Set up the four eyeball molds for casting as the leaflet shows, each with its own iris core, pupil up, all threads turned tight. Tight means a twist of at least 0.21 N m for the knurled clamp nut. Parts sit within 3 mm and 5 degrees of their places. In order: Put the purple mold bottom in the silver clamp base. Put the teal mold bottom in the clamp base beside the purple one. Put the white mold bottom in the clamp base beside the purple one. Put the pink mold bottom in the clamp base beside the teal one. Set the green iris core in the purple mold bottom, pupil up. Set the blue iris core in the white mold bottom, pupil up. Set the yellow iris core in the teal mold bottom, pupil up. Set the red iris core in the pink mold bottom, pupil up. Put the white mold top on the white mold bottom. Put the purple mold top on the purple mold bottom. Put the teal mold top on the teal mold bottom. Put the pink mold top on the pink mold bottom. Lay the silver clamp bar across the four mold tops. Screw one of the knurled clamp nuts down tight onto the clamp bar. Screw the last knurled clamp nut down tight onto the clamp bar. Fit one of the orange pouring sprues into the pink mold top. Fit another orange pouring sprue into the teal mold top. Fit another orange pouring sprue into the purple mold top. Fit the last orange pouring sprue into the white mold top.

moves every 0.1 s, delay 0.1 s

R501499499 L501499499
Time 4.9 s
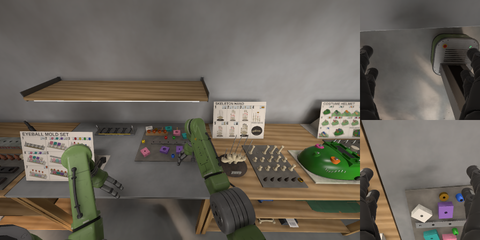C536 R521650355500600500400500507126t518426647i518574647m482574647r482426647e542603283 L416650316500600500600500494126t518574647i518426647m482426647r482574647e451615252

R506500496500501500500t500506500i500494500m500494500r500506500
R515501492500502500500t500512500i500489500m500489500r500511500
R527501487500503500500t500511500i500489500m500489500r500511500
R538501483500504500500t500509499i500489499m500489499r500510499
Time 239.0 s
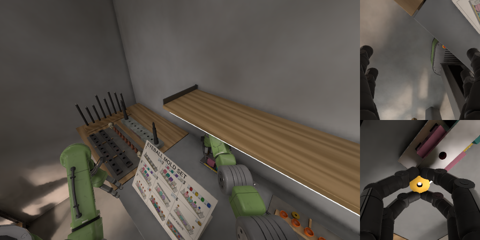C536 R549662382500600500490500401000t519492645i518507644m482506644r482494644e553605305 L417649315500600500600500494126t518574647i518426647m482426647r482574647e451614252

R501497498500556500500
R501498498500556500500t499511495i500484492m500486493r500514493
R501498498500557500500t499507497i500487494m500488495r500512495
R501498498500557500500t499505498i500490496m500491496r500509496
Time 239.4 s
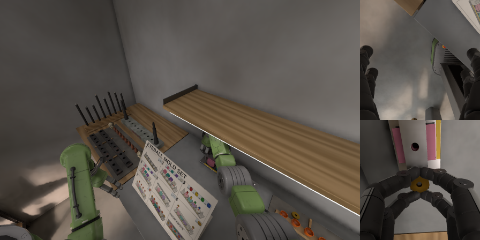C536 R549662383500600500421500439000t520494644i518507645m482506644r482494644e552607305 L417649315500600500600500494126t518574647i518426647m482426647r482574647e451614252

R502498498500557500500t499503499i500492497m500493497r500507497
R501498498500557500500t499502499i500494498m500495498r500505498
R501498498499557500500t499501500i500496498m500497499r500503499
R501498497499557500500t499500500i500497499m500498500r500502500
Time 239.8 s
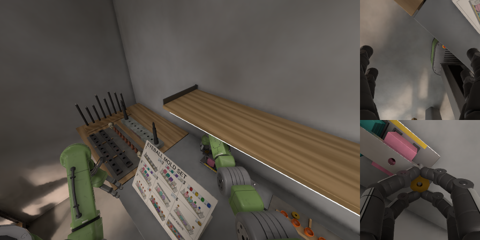C536 R549662383500600501403500526000t520493645i518508646m482508645r482493645e552608306 L417649315500600500600500494126t518574647i518426647m482426647r482574647e451614252

R501499497500557500500t499500500i500498499m500499500r500501500
R501499497500557500500t499499500i500499499r500500501
R501499497500557500500i500499500m500499500
R501499497500557500500t499499501i500499500m500499500r500499500
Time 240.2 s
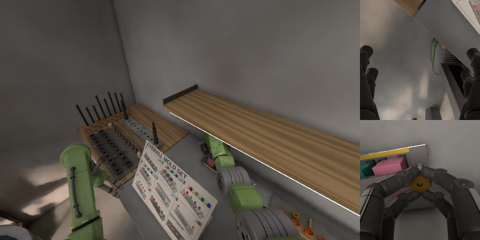C536 R549661383500600500453500588001t520492645i518509646m482509646r482493646e552609306 L417649315500600500600500494126t518574647i518426647m482426647r482574647e451614252

R500499498500557500500t499499501i500499500m500499500
R500499498500555500500m500499500r500498500
R500499497500548500500
R500499497501537500500
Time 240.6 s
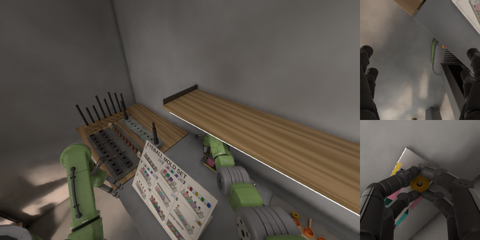C536 R549661383501600500531500595001t520492646i518509647m482509646r482492646e552609306 L417649315500600500600500494126t518574647i518426647m482426647r482574647e451614252

R500499497501520500500t499497501i500501500m500502500r500497501
R500499497500505501500t499493501i500506500m500506500r500493501
Rt499490501i500508500m500508500r500490501
Rt499492500i500508500m500507500r500491501
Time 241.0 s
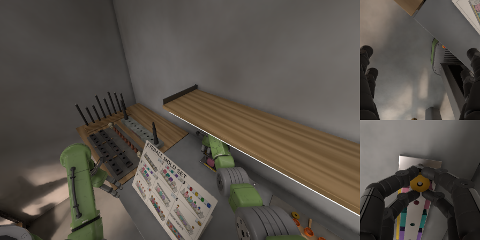C536 R549661383500600500553500585009t519488647i518512647m482512646r482489646e552610306 L417649315500600500600500494126t518574647i518426647m482426647r482574647e451614252

R501499499i500506500m500505500
Ri500503500m500502500r500498500
R501500499500498500500i500501500
R501499498500487500500i500499500
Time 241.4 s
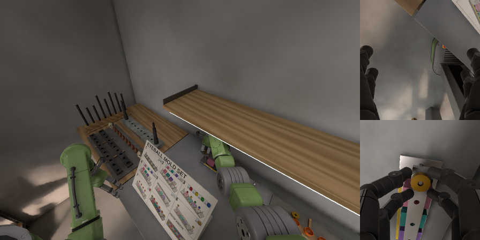C536 R549661383500600500553500585021t518482647i518519647m482518647r482482647e552610306 L417649315500600500600500494126t518574647i518426647m482426647r482574647e451614252

R500499498500474500500
R500499498500461500500
R500500498500452500500
R501499499500449500500
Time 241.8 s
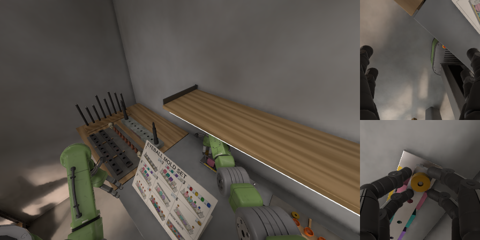C536 R549661383500600500521500598020t518482647i518518647m482518647r482482647e552610306 L417649315500600500600500494126t518574647i518426647m482426647r482574647e451614252

R501499499500448500500
R500499499500447500500
R500499498500447500500
R500499498500447500500
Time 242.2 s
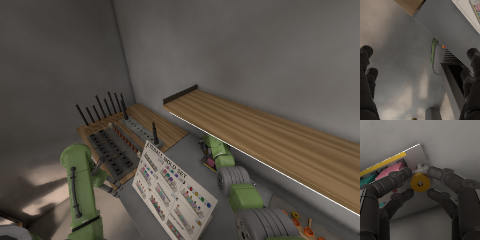C536 R549661383500600500449500586020t518482647i518518647m482518647r482482647e552609306 L417649315500600500600500494126t518574647i518426647m482426647r482574647e451614252

R501499498500447500500
R501498499500447500500
R501499498500447500500
R500499499500448500500
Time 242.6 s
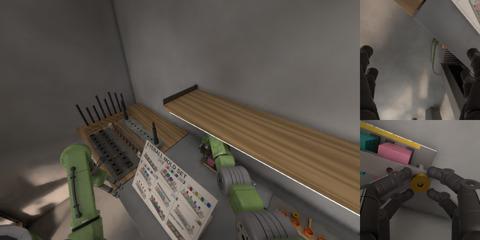C536 R549661383500600500404500527020t518482647i518518647m482518647r482482647e552608306 L417649315500600500600500494126t518574647i518426647m482426647r482574647e451614252

R500500499500447500500
R500499499500447500500
R501499498500448500500
R501499498500448500500
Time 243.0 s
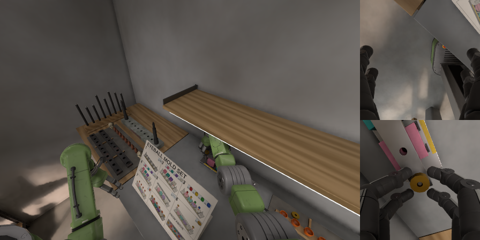C536 R549661383500600500417500445020t518482647i518518647m482518647r482482647e552606306 L417649315500600500600500494126t518574647i518426647m482426647r482574647e451614252

R501499498500447500500
R500499499500447500500
R500499499500447500500
R500499498500448500500
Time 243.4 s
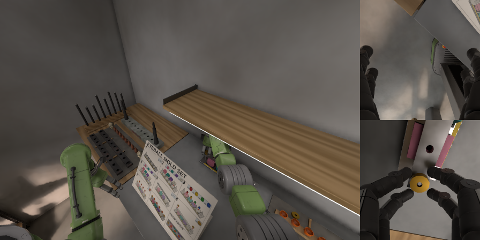C536 R549661383500600500478500403020t518482647i518518647m482518647r482482647e552604306 L417649315500600500600500494126t518574647i518426647m482426647r482574647e451614252

R501499498500448500500t500503500i500497500m500497500r500503500
R501499498500456500500t500505500i500495500m500495500r500505500
R500499499500466500500t500505500i500495500r500505500
R500499499500481500500t500505500i500495500m500495500r500506500
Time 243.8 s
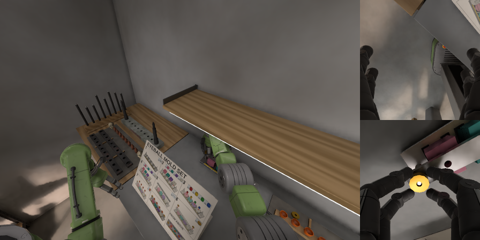C536 R549661383500600500544499410014t518485647i518515647m482515647r482485647e552603306 L417649315500600500600500494126t518574647i518426647m482426647r482574647e451614252

Rt500503499i500496499m500496499r500504499
Rt500508497i500488495m500488495r500512495
R501499498501503500500t500511495i500484492m500485493r500516492
R501499498501514500500t500509496i500487494m500488495r500513494
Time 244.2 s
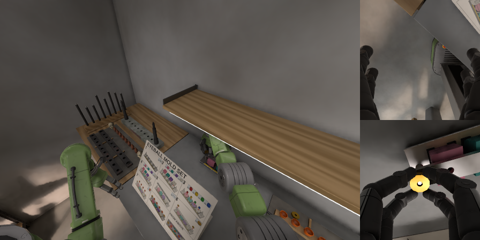C536 R549661383501600500554499416006t518489646i518511646m482510646r482490646e552602306 L417649315500600500600500494126t518574647i518426647m482426647r482574647e451614252

R501498498500527500500i500489496m500491497r500511496
R501498499500539500500t500507497i500491497m500492497r500509496
R501498499500548500500i500492497m500493497
R501498498501552500500i500491496m500491496r500510496
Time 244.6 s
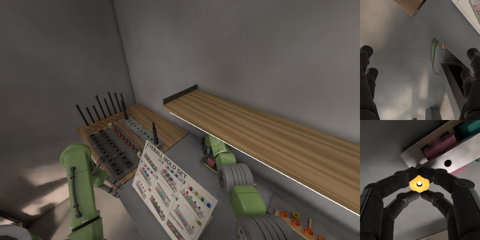C536 R549662383501600500522500402001t519491645i518508645m482508645r482492645e552604305 L417649315500600500600500494126t518574647i518426647m482426647r482574647e451614252

R501498498501554500500t499508497i500490496m500490496
R501499498500554500500i500489495r500511495
R501498498500554500500
R501498498500553500500t499506498i500492497m500492497r500509496
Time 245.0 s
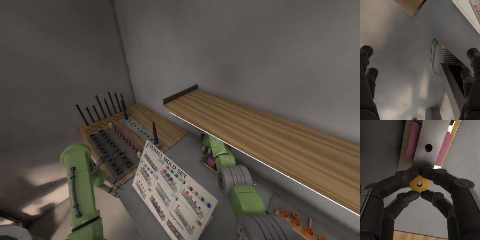C536 R549662383500600500448500414001t519491646i518508645m482508645r482492645e552606305 L417649315500600500600500494126t518574647i518426647m482426647r482574647e451614252

R501499498500554500500t500505498i500493497m500493497r500508497
R501499498500554500500t500504499i500495498m500494498r500506498
R501498498500553500500t500503498i500496498m500496498r500505498
R501499498500553500500t499502499i500497499m500497499r500504499
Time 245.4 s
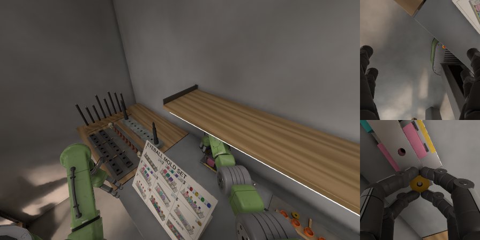C536 R549661383501600500401501484002t519491646i518508646m482508646r482492646e552607306 L417649315500600500600500494126t518574647i518426647m482426647r482574647e451614252

R501499498501554500500i500498499m500498499r500503499
R501499497501554500500t499502499
R501499498500553500500i500496499
R500499498500553501500m500496498
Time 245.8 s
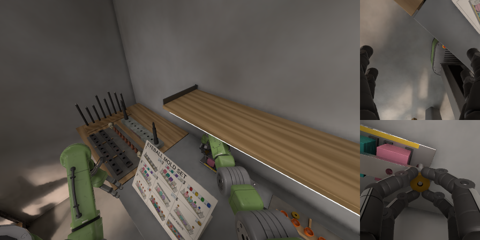C536 R549661383501600500413500549003t518491646i518510646m482510646r482492646e552609306 L417649315500600500600500494126t518574647i518426647m482426647r482574647e451614252

R500499498500553501500i500495498m500494498
R501499498500553500500t500503499r500503498
R501499498500552500500
R500498498500545500500
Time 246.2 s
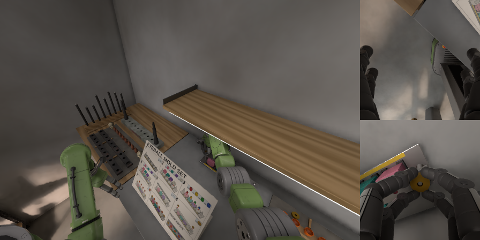C536 R549662383500600500481500598003t519490646i518509646m482510646r482492646e552609306 L417649315500600500600500494126t518574647i518426647m482426647r482574647e451614252

R500498498500535500500m500496498r500503499
R500498498500519500500t500501500i500499500m500499500r500501500
R500498498501505500500t500499500i500501500m500501500r500499500
Rt500499500i500502500m500501500r500498500
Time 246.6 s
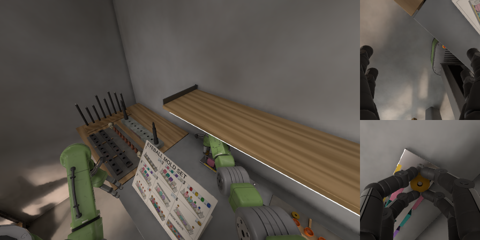C536 R549661383500600500521500598003t519490646i518509646m482510646r482492646e552610306 L417649315500600500600500494126t518574647i518426647m482426647r482574647e451614252

Rt500498500i500502500m500502500r500497500
R501499498t500497500i500503500m500502500r500497500
Rt500494500i500507500m500506500r500493500
Ri500508500m500507500r500491500
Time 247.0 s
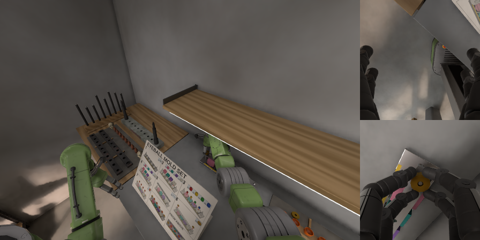C536 R549661383500600500520500598007t519488646i518511646m482512646r482490646e552610306 L417649315500600500600500494126t518574647i518426647m482426647r482574647e451614252

Ri500508501r500491501
R501499499500498500500t500498500i500504500m500502500r500496501
R500499499500489500500i500501500
R500499498500479500500i500499500r500501500
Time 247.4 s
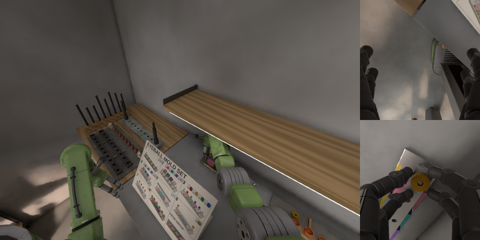C536 R549661383500600500518500598021t519482646i518519646m482519646r482481646e552610306 L417649315500600500600500494126t518574647i518426647m482426647r482574647e451614252

R500499498500468500500
R501499498500461500500
R501499499500457500500
R500500498500458500500t500502500i500498500m500498500r500502500
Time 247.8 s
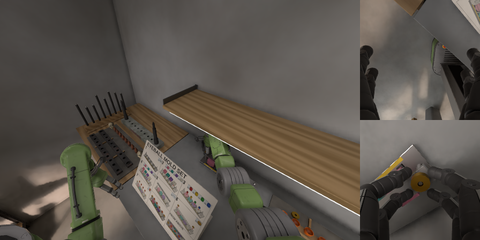C536 R549661383500600500478500597021t519482646i518518646m482518646r482481646e552609306 L417649315500600500600500494126t518574647i518426647m482426647r482574647e451614252

R500500498500463500500t500504500i500495500m500496500r500505500
R500499499500471500500t500504500
R501499499500484500500t500504500i500495500m500496500r500505500
R501500499t500504500i500495500m500496500r500505500
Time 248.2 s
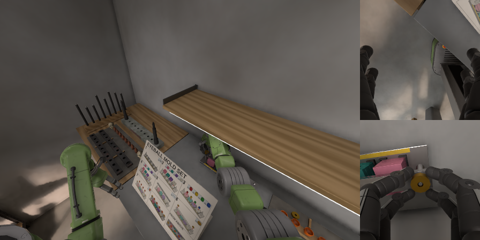C536 R549662383500600500429500571013t519486646i518514646m482515646r482486646e552609306 L417649315500600500600500494126t518574647i518426647m482426647r482574647e451614252

Rt500504500m500496500
R500499499500503500500t499500500i500499500m500499500r500501500
R500499498500512500500t500504498i500492496m500493497r500508496
R501499498500522500500t500510495i500484492m500485493r500516492
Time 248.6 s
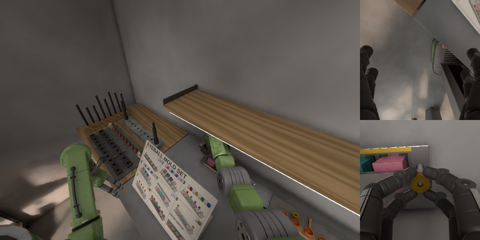C536 R549662383500600500429500570007t519489646i518512647m482512647r482488647e552609306 L417649315500600500600500494126t518574647i518426647m482426647r482574647e451614252

R501499498500532500500t500512495i500483492m500483492r500517492
R501499498500539500500t500508496m500485493
R501498498500542500500t500507496i500485492m500485492r500515492
R501498498500542500500t500508496r500515492
